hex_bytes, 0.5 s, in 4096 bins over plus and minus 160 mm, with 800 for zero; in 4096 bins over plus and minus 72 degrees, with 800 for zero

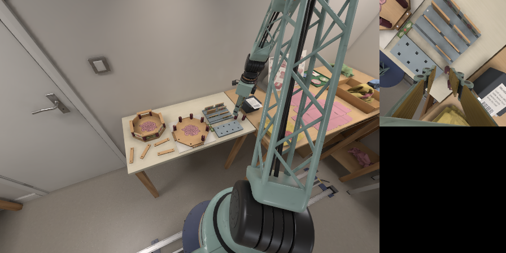R 335 698 713, -1 100 -1, 53 2 85, 40. Camera 807, 0 78 63, 100 0 0

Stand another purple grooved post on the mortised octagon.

7C389B8667FE80E827C56
